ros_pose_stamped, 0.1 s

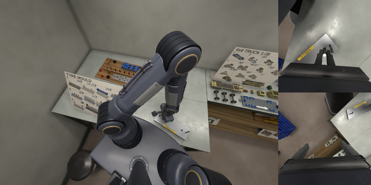R 331 -431 1157, 1 0 -100, 29 96 0, 110. L 290 15 841, 0 1 -100, 71 70 0, 13. Base. Head 35 61. Camera 25 35 1575, 39 27 -88, 57 -82 0
right_pose: {position: {x: 0.3312, y: -0.4311, z: 1.1574}, orientation: {x: 0.149, y: 0.989, z: 0.000, w: 0.003}}
right_gripper: {position: 0.1100}
left_pose: {position: {x: 0.2901, y: 0.0150, z: 0.8406}, orientation: {x: -0.386, y: -0.922, z: -0.002, w: 0.002}}
left_gripper: {position: 0.0128}
base: {forward: 0.0000, left: 0.0000, turn_left: 0.000}
head: {pan: 0.603, tilt: 1.073}

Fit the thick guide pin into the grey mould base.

right_pose: {position: {x: 0.3313, y: -0.4310, z: 1.1573}, orientation: {x: 0.149, y: 0.989, z: 0.000, w: 0.003}}
left_pose: {position: {x: 0.2896, y: 0.0145, z: 0.8371}, orientation: {x: -0.386, y: -0.922, z: -0.002, w: 0.001}}
left_gripper: {position: 0.0004}
base: {forward: 0.0000, left: -0.0001, turn_left: 0.000}
head: {pan: 0.601, tilt: 1.071}
